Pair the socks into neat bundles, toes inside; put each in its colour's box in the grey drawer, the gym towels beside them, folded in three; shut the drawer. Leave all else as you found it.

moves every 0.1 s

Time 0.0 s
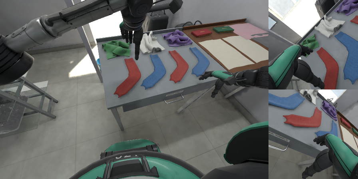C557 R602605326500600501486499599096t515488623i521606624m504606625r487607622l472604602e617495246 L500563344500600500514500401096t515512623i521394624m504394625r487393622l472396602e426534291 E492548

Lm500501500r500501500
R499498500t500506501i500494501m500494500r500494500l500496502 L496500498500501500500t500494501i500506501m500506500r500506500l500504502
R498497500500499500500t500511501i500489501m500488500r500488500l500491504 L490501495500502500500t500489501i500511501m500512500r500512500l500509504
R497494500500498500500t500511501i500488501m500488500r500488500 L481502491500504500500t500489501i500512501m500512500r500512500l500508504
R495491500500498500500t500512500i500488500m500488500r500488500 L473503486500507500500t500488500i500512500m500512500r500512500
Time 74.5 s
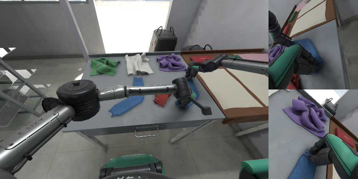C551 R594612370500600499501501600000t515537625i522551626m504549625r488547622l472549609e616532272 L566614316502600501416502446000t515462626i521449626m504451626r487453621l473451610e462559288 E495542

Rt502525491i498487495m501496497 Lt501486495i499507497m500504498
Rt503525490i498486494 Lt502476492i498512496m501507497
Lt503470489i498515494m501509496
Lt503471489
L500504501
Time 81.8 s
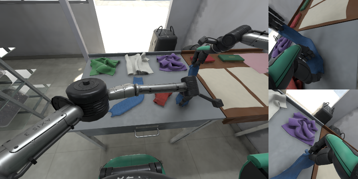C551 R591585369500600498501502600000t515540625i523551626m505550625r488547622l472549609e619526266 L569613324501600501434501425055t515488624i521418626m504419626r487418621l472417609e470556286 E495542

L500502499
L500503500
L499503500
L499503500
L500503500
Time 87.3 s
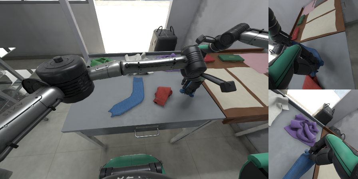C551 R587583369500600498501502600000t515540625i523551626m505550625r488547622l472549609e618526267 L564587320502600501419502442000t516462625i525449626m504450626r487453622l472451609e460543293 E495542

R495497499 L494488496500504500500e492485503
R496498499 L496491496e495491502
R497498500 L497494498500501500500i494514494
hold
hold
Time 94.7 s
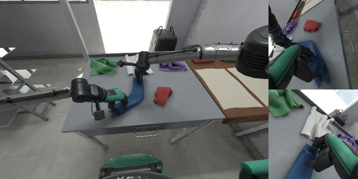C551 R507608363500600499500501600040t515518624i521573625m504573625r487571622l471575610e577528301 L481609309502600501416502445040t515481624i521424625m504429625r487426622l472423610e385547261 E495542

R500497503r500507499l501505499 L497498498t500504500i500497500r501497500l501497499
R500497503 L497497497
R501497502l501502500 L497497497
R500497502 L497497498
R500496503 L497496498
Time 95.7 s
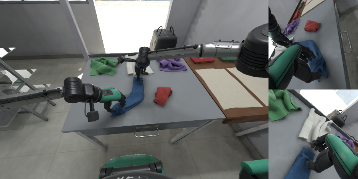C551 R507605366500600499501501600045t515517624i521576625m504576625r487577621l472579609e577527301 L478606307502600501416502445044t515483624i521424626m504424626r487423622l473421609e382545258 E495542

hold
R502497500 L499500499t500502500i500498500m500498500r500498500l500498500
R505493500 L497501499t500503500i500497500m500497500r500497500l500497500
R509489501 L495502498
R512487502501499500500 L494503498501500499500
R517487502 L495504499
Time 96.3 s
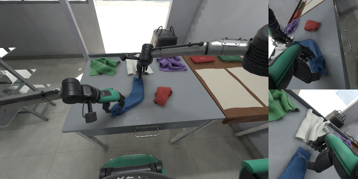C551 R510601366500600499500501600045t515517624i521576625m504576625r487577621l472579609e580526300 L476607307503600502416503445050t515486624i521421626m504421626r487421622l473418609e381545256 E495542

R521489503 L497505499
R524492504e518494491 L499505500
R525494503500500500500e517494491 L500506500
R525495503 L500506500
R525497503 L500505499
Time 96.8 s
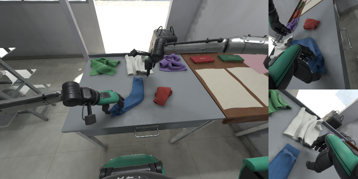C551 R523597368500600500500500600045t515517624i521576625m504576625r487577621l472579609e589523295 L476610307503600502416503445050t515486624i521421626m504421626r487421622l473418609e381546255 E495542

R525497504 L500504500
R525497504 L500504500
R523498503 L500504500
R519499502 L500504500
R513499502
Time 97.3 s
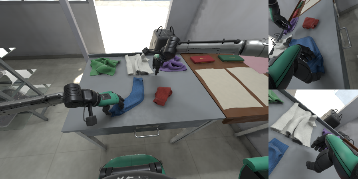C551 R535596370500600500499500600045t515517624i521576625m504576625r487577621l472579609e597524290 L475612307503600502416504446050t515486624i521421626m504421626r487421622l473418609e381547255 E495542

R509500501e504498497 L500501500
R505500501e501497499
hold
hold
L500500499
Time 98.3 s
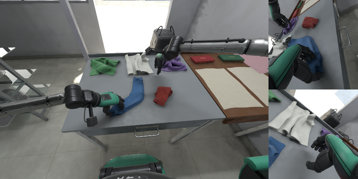C551 R537595370500600500500500600045t515517624i521576625m504576625r487577621l472579609e598523290 L476613307503600502416504446050t515486624i521421625m504421625r487421622l473418609e381547255 E495542

L500503500m500499500
L500503500
hold
R500500500 Li499499500
hold
Lm500498500
Lt500499500i500499500
Lm500498501
hold
Li500499500
L500503500t500497500i500502500m500502500r500503500l500503500
L501503501t500495500i500505500m500505500r500505500l500505500
L503503502r500505500
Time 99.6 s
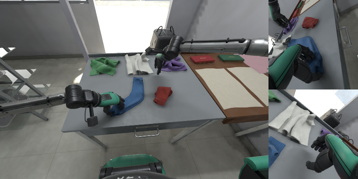C551 R537595370500600500500500600045t515517624i521576625m504576625r487577621l472579609e598523290 L476613307503600502416504446046t515485624i521424625m504423625r487424622l473422609e381548256 E495542

L503503502t500495500i500505500m500505500r500506500l500505500
L503503502t500495500i500505500m500504500r500506500l500505500
L503503502i500504500m500504500r500506500l500505500
L503502502t500495500i500504500m500504500r500506500l500505500
L503502502t500495500i500504501m500504501r500506500l500505500
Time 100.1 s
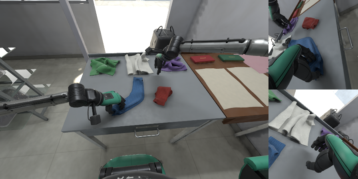C551 R537595370500600500500500600045t515517624i521576625m504576625r487577621l472579609e598523290 L478613308503600502416504446034t515480625i521431625m504431625r487433622l473429609e382548257 E495542

L503503502t500495500i500504501m500504501r500506500l500505500
L503503502t500495500i500504501m500504501r500506500l500505500
L503503502t500495500i500505500m500504500r500506500l500505500
L503503502t500494500i500505500m500504500r500506500l500505500
L503503502t500494500i500505500m500504501r500506500l500505500
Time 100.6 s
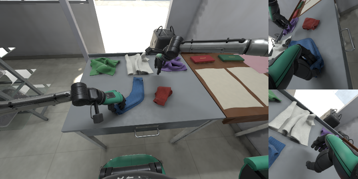C551 R537595370500600500500500600045t515517624i521576625m504576625r487577621l472579609e598523290 L480613309503600503416504446018t515472625i521440625m504439624r487442622l472437609e384549259 E495542

Lt500494500i500504500m500503501r500506500l500505500
Lt500494500i500504501m500504501r500506499l500505500
Lt500494499i500504500m500504500r500506499l500505500
Lt500494500i500506500m500505500r500506500l500505500
Lt500494500i500507499m500505500l500505500
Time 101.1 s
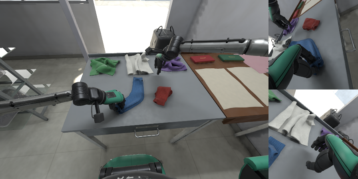C551 R537595370500600500500500600045t515517624i521576625m504576625r487577621l472579609e598523290 L480613310503600503416504446005t515465625i521446626m504446625r487451622l472445609e384549260 E495542

L499503499t500495500i500507499m500505500r500503500l500505500
Lt500493499i500501499m500505500l501505500
Lt500491499i500500499m500505500
Lt500494499i500503499m500501500
Lt501485495i500509497m500503498l500501500
Lt502477492i499513495m501505497
Lt503472489i498515494m501507497
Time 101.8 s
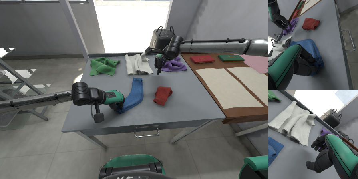C551 R537595370500600500500500600045t515517624i521576625m504576625r487577621l472579609e598523290 L480613310503600503416504446000t515464626i521450626m504450625r487453622l473451609e384549260 E495542

hold
hold
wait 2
L499501500
L499498500499499500500
L500494500
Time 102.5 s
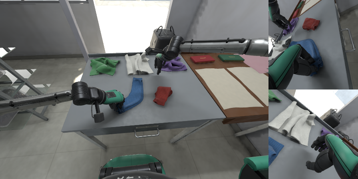C551 R537595370500600500500500600045t515517624i521576625m504576625r487577621l472579609e598523290 L480613310503600502417504445000t513463626i517449625m504450625r487453622l472451609e384549260 E495542

L501490501499499501500
L503487502499499502500
L505486504499499502500
L506486505498498503500
L507488507498497504500
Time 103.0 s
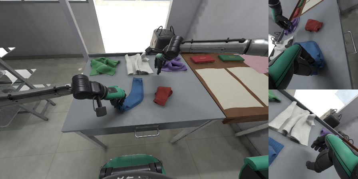C551 R537595370500600500500500600045t515517624i521576625m504576625r487577621l472579609e598523290 L482607311500600500418500443000t513463626i517449625m504450625r487453622l472451609e386547263 E495542

L509489508497497504500
L510489508497497504500
L510491509497496505500
L511493509497496505500
L512495510496496505500
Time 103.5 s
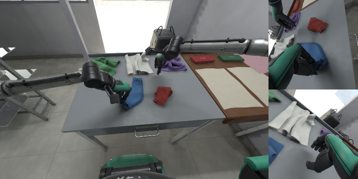C551 R537595370500600500500500600045t515517624i521576625m504576625r487577621l472579609e598523289 L487602315492599494422490438000t513463626i517449625m504450625r487453622l472451609e393545273 E495542

L512495511496496505500
L512497511496496505500
L512499511496496505500
L512501510496496505500e522495516
L512503510496495505500e522495515
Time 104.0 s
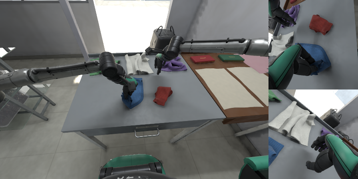C551 R537595370500600500500500600045t515517624i521576625m504576625r487577621l472579609e598523289 L493601321483597485428477434000t513464626i517449625m504450625r487453622l472451609e405544282 E495542

L511506510496496505500
L510508509496497504500
L509510508497497503500
L507512506498497503500
L505511504499498502500
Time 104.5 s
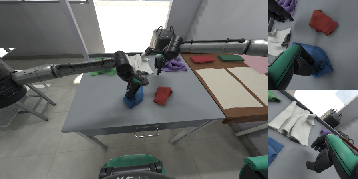C551 R537595370500600500500500600045t515517624i521576625m504576625r487577621l472579609e598523289 L497606325478595477435468431000t513464626i517449625m504450625r487453622l472451609e415544287 E495542

L503510502499499501500
L501508501
L500505500
L500502500
L500501500
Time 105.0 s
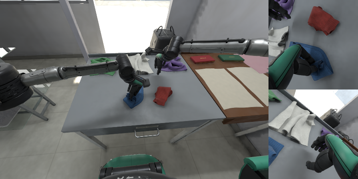C551 R537595370500600500500500600045t515517624i521576625m504576625r487577621l472579609e598523290 L498609326477594475436466431000t513464626i517449625m504450625r487453622l472451609e417546288 E495542

hold
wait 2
Lt504481493i503508497m500500498r500495501l499496500
Lt503497498i503496500m499491500r500487501l499489501
Lt502508499i502487501m500487500r499483500l499483500
Lt501510499i501483500m500485501r501488499l500487500
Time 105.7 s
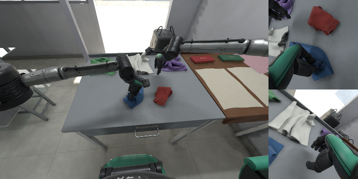C551 R537595370500600500500500600045t515517624i521576625m504576625r487577621l472579609e598523290 L498609326477594475436466431004t515464625i520447626m504443625r487442622l471441610e417546288 E495542

Lt501511499i501486498r500491499l501494499
Lt500505500i501492499m500495500l501495499
Lt500501500i501498500m500499500r500497500
Ll500497500
Li500501500
hold
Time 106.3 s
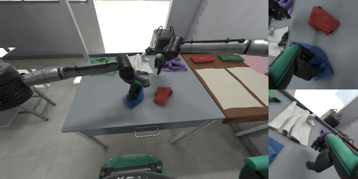C551 R537595370500600500500500600045t515517624i521576625m504576625r487577621l472579609e598523290 L498609326477594475436466431025t515473624i521434625m504433626r488433621l472431609e417546288 E495542

L501499500
L503497502
L504495503
L504493503
L504490504
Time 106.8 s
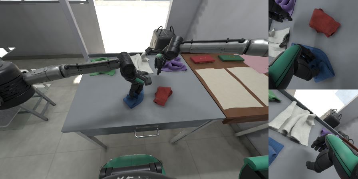C551 R537595370500600500500500600045t515517624i521576625m504576625r487577621l472579609e598523290 L500607327477594475436466431024t515473624i521434625m504433626r488433621l472431609e418545289 E495542

L505487504
L505484504
L504483503
L502488502
hold
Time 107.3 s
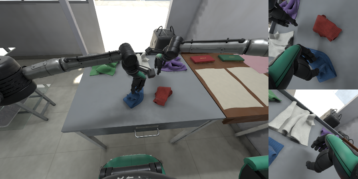C551 R537595370500600500500500600045t515517624i521576625m504576625r487577621l472579609e598523290 L502600329477594476436466431024t515473624i521434625m504433626r488433621l472431609e420543290 E495542

hold
hold
hold
L496494499
L492488499502500498500
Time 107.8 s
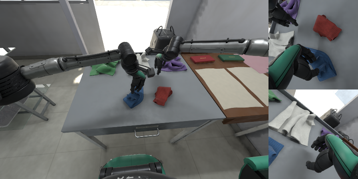C551 R537596370500600500500500600045t515517624i521576625m504576625r487577621l472579609e598523289 L501599329477594476436467431024t515473624i521434625m504433626r488433621l472431609e419542290 E495542

L487481499503499497500e481490493
L481478497504500496500
L470483496505500495500
L461493494506499495500
L457498493505498495500
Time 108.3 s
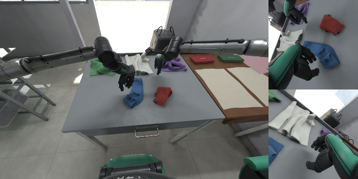C551 R537596370500600500500500600045t515517624i521576625m504576625r487577621l472579609e598523290 L486592327486598485434479427024t515473624i521434625m504433626r488433621l472431609e403540282 E495542

L457500492505499495500
L457500492505499496500e462499464
L457501491504499496500e465497461
L457501491503499496500
L457501490503499496500
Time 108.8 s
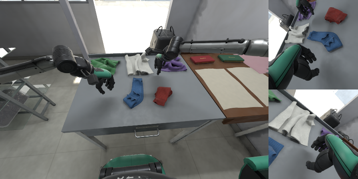C551 R537596370500600500500500600045t515517624i521576625m504576625r487577621l472579609e598523290 L463592323494600493435491425024t515473624i521434625m504433626r488433621l472431609e383540261 E495542

L458501490504499497500
L459501490504499497500
L463502491503499497500
L469502492502499498500
L477501494501499498500
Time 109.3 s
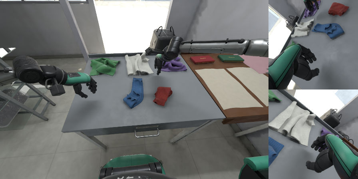C551 R537596370500600500499500600045t515517624i521576625m504576625r487577621l472579609e598523290 L444593318499600499436499423024t515473624i521434625m504433626r488433621l472431609e374538240 E495542

L485500496
L493500498
L498500500500500500500
hold
L500500500
L501500500t500503500i500497500m500497500r500497500l500497500
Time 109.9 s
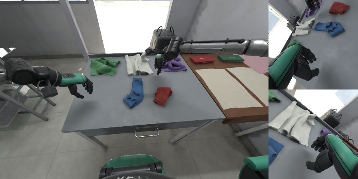C551 R537596370500600500500500600045t515517624i521576625m504576625r487577621l472579609e598523290 L442593318500600500436500423024t515473624i521434625m504433626r488433621l472431609e373537235 E495542

R503499497 L505500503500499500500t500508500i500491500m500492500r500491500l500491500
R508498494500499500500 L510500507500498500500t500510500i500489500m500490500r500489500l500489500
R513498491500498500500 L516500512500496500500t500508500i500492500r500492500
R517498488500498500500 L522499516500495500500
R520497486500498500500 L527499520500493500500e512504534
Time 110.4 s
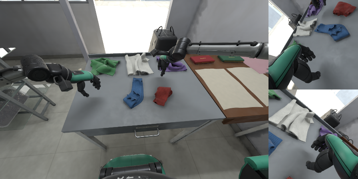C551 R544595366500600500497500600045t515517624i521576625m504576625r487577621l472579609e603523285 L449593324500600499441500419045t515483624i521423625m504423626r488422621l472420609e375539243 E495542

R522497484500497500500 L531500522500492500500e515504538
R524497483500496500500 L532500523501492501500e519506539
R524497483500497500500 L532500523501492501500e521506537
R523496483500497500500 L532500523501491500500
R523498482499496500500 L533501522500491500500
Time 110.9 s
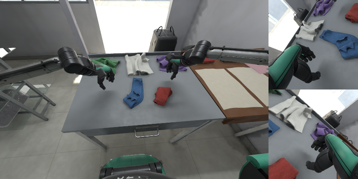C551 R556594357500600501491499600045t515517624i521576625m504576625r487577621l472579609e614525273 L466594336500600499455499411046t515483624i521423625m504423626r488422621l472420609e385542264 E495542

R523497483499496500500 L533502522500491500500
R523497483499496500500 L532502523501491500500
R523497483500496500500 L532502522501490500500
R522497483500496500500 L532502521501490500500e533502527
R522498483500496501500 L533503521501490500500e536501526
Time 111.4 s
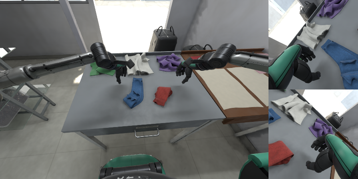C551 R568592348500600501483499599045t515517624i521576625m504576625r487577621l472579609e623529258 L484595348500600499471499404046t515483624i521423625m504423626r488422621l472420609e402545280 E495542

R522499483499496500500 L533504522501489500500e538502523
R522499483499496500500 L533504521501488500500
R522498483500496500500 L532505520500489500500
R519499484500496500500 L530512518499490500500
R516499486499497500500 L526519516499491500500
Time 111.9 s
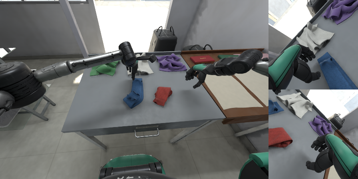C551 R579592339500600501476500597045t515517624i521576625m504576625r487577621l472579609e627535243 L501599359500600498491498400046t515483624i521423625m504423626r488422621l472420609e423547291 E495542

R513500490499498500500 L520523513499493501500
R509500493500498500500 L514523509499495501500
R505500495 L509518506500496500500
R503499496500499500500 L506512503
R502499498 L503505501500499500500
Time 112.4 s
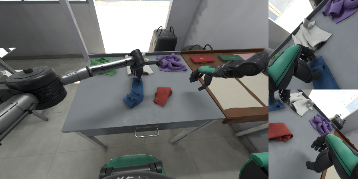C551 R583592336500600500474500596045t515517624i521576625m504576625r487577621l472579609e628537237 L507609363500600496498496400046t515483624i521423625m504423626r488422621l472420609e436551292 E495542

hold
R500500500 L500500500
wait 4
R499500500
hold
hold
hold
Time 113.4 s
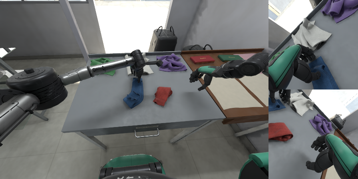C551 R583592336500600500474500596045t515517624i521576625m504576625r487577621l472579609e628537237 L507609363499600496499496400046t515483624i521423625m504423626r488422621l472420609e437551292 E495542

L500503500
L499507500
L499508500
L498507501e499500500
L499505500
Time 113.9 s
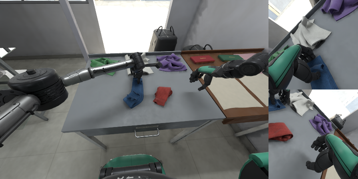C551 R583592336500600500474500596045t515517624i521576625m504576625r487577621l472579609e628537237 L506612363499600496499496400046t515483624i521423625m504423626r488422621l472420609e437552292 E495542

hold
hold
L500499500
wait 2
L500501500
L500502500
L500503499
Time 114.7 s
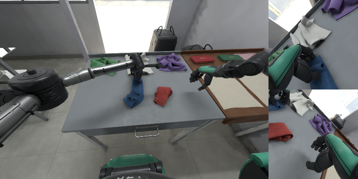C551 R583592336500600500474500596045t515517624i521576625m504576625r487577621l472579609e628537237 L506613363499600496499496400046t515483624i521423625m504423626r488422621l472420609e437552292 E495542

L500504499
L500504500
L500503500
L500504499
R500500500 Lm500499500
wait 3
Lt500497500i500502500m500502500r500503500l500503500
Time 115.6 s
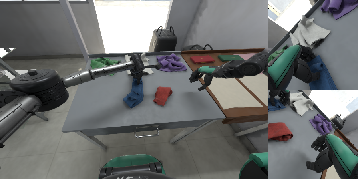C551 R583592336500600500474500596045t515517624i521576625m504576625r487577621l472579609e628537237 L507614364500600497499497400046t515484624i521423625m504423625r488422621l472420609e437553292 E495542

L499503498t500495500i500505500m500505500r500505500l500505500
L499503497l500505500
L499503497t500496500i500505500m500505500r500505500l500505500
L499503497t500496500i500505500m500505500r500505500l500505500
L499503497t500496500m500505500r500505500l500505500
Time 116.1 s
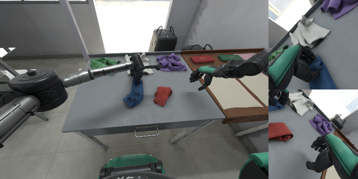C551 R583592336500600500474500596045t515517624i521576625m504576625r487577621l472579609e628537237 L507614362500600496499496400035t515479624i521428625m504429625r488429621l472427609e436553292 E495542

L499503497t500496500i500505500m500505500r500505500l500505500
L500503497t500496500i500505500m500505500r500505500l501505500
L500503497t500496500m500505500r500505500l501505500
L499503496t500496500i500505500m500505500r500505500l500505500
L499503496t501496500i500505500m500505500r500505500l500505500
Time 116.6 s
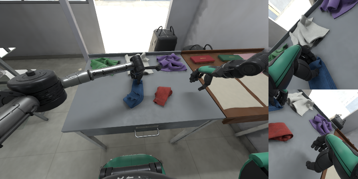C551 R583592336500600500474500596045t515517624i521576625m504576625r487577621l472579609e628537237 L507614361500600496499496400022t514473624i521435625m504437625r488437621l473435609e435553292 E495542

L499503497t501497500i500505500m500505500r500505500l500505500
L499503497t500497500i500505500m500505500r500505500l500505500
Lt500497501i500505500m500505500r500505500l500505500
Li500505500m500505500r500505500l500505500
Lt500497501i500505500m500505500r500505500l500505500
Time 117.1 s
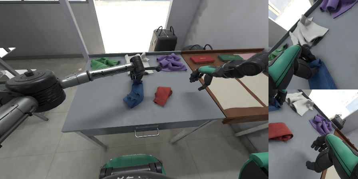C551 R583592336500600500474500596045t515517624i521576625m504576625r487577621l472579609e628537237 L507614360500600496499496400010t515468624i521442626m504445625r488444622l472443609e435553292 E495542

Lt500495500i500506500m500505500r500505500l500505500
Lt501494500i500506500m500505500r500505500l500505500
Li500507499m500506499r500505500l500505500
Lt501498499i500508498m500506499r500504500
Lt501487496i499508497m500504498
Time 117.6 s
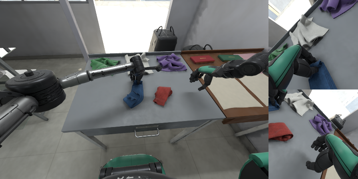C551 R583592336500600500474500596045t515517624i521576625m504576625r487577621l472579609e628537237 L507614360500600496499496400004t514467626i521448626m504450626r487452622l472450609e435553292 E495542

Lt502478493i499511496m500505497
Lt503472490i498513494m501506496
hold
hold
hold
